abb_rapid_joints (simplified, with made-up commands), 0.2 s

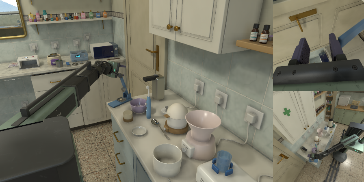R joints 34 115 115 -58 -39 -26, 636 -512 223, 34 -88 -34, -12 31 -94, 45. Torso joints 675. Base. Camera -561 -117 652, 84 -35 -42, -39 -92 -3
MoveAbsJ [33.8,115.0,115.0,-58.1,-39.5,-25.7], v10, fine, tool0;
g_MoveTo 45.3;
Set_torso [674.8];
Set_base [0.0,0.0,0.0];

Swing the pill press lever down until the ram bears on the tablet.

MoveAbsJ [34.0,116.4,116.4,-53.8,-40.8,-29.2], v100, fine, tool0;
Set_base [-0.2,0.0,0.0];
